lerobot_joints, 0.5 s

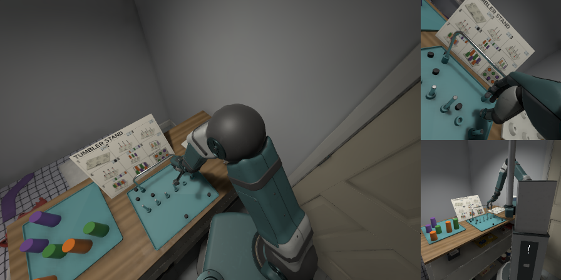R joints -55 33 126 -16 0, 331 414 138, 0 0 -100, 58 82 0, 25, tips 15 27 125, 24 66 126, 6 67 125. Torso joints 718. Base. Camera 13 188 862, 60 12 -79, 20 -98 0
{"j1.pos": -55.0, "j2.pos": 33.5, "j3.pos": 125.6, "j4.pos": -16.2, "j5.pos": 0.2, "grip.pos": 26, "thumb_x.pos": 14.9, "thumb_y.pos": 26.9, "thumb_z.pos": 124.6, "index_x.pos": 23.8, "index_y.pos": 66.4, "index_z.pos": 125.7, "middle_x.pos": 6.2, "middle_y.pos": 66.6, "middle_z.pos": 125.4, "t1.pos": 717.6, "forward.pos": 0.0, "left.pos": 0.0, "turn_left.pos": 0.0}

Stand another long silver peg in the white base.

{"j1.pos": -62.6, "j2.pos": 33.7, "j3.pos": 127.9, "j4.pos": -18.4, "j5.pos": 1.0, "grip.pos": 26, "thumb_x.pos": 14.8, "thumb_y.pos": 26.9, "thumb_z.pos": 124.6, "index_x.pos": 24.6, "index_y.pos": 66.6, "index_z.pos": 126.0, "middle_x.pos": 6.1, "middle_y.pos": 66.5, "middle_z.pos": 125.6, "t1.pos": 717.6, "forward.pos": -0.1, "left.pos": 0.0, "turn_left.pos": 0.0}
